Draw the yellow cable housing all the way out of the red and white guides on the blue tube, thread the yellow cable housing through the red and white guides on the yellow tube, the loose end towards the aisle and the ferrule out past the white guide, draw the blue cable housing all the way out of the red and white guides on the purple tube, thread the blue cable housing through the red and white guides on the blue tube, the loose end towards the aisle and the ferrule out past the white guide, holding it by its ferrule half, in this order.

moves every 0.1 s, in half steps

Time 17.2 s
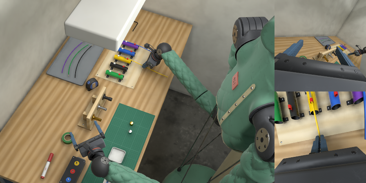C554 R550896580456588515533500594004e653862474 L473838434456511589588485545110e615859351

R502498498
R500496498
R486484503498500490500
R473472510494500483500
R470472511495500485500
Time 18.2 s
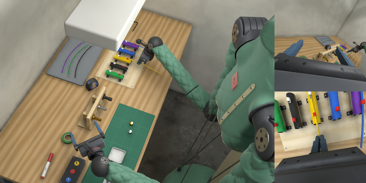C554 R542892583465593513533500594004e642863482 L473838434456511589588485545110e615859351

hold
hold
hold
hold
R481494506497500496500e476502523
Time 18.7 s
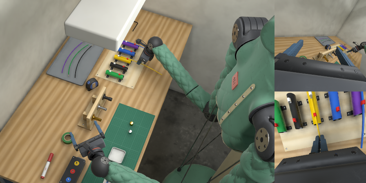C554 R541892583465593513533500594004e642863482 L473838434456511589588485545110e615859351

R460492513496500493500e455500540
R450490517496500489500e440498547
R456492515498500488500e443496541
R471492510e461498527
R492494502500500498530e484500512
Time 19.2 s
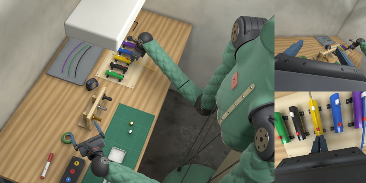C554 R531891586472596510534500594004e631862491 L472838434456511589588485545110e615859351

hold
hold
hold
hold
hold
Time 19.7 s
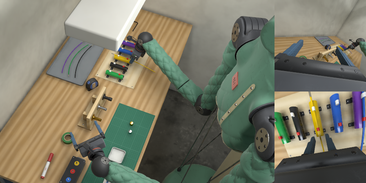C554 R531890586473596510534500594034e631863491 L473838434456511589588485545110e615859351

hold
hold
hold
R500464502
R495438513
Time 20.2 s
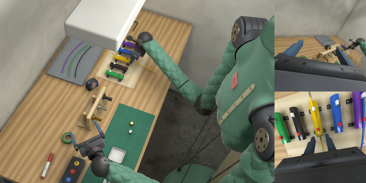C554 R531889587473596510534500594034e630863491 L473838434456511589588485545110e615859351

R481446547500500502500e462492551
R468476580500500502500e453488577
R462494602500500502500e447484589
R461502606500500502500e445482587
R462504602501500504500e448478582
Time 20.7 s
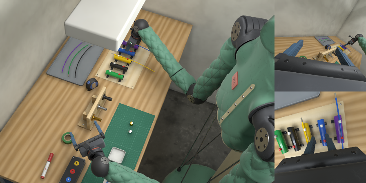C554 R523883607471595510533500594034e620860509 L473838435456511589588485545110e615859351

R460500600e448474582
R466498589e454472573
R473498575502502502500e460474562
R483498544
R497498515502500502500
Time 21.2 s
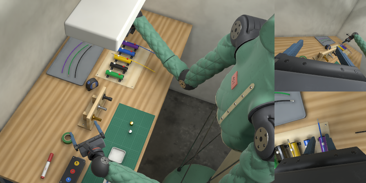C554 R515884628470595511534500594034e610854526 L473838434456511589588485545110e615859350

hold
hold
R494516499
R486536503
R488540502
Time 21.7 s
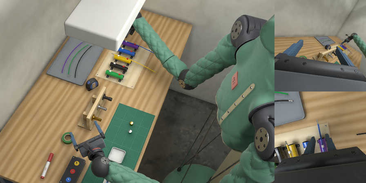C554 R513888629469595511534500594034e609853526 L473838434456511589588485545110e615859350

R496528501
R502514498
hold
hold
R502496498500500500466
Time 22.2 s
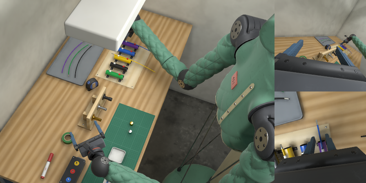C554 R512893629469595511534500594034e609854525 L473838434456511589588485545110e616859350

hold
hold
hold
hold
hold
